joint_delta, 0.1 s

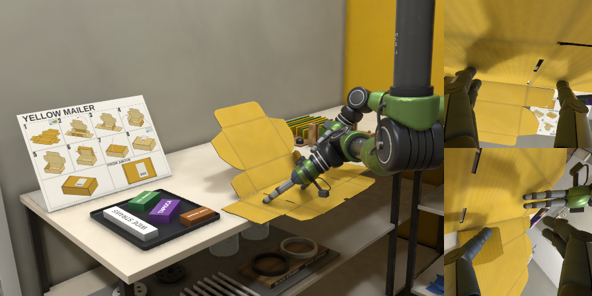R joints 1 -6 98 21 -62 -117, 495 -75 878, 13 83 -55, -63 49 60, 85, tips 0 -54 145, 12 49 147, -12 49 147. L joints -39 -12 92 -56 -81 -24, 470 93 819, 72 -6 -69, 3 100 -5, 126, tips 0 76 146, 12 -76 146, -12 -70 148. Torso joints 703. Base. Camera -307 1022 1306, 72 -64 -28, -67 -74 -5

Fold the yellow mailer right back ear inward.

R425519461403550677502t500499500i500501500m500501500 L509500488509519499491t500497501i500503501m500499500 T499 B500500500
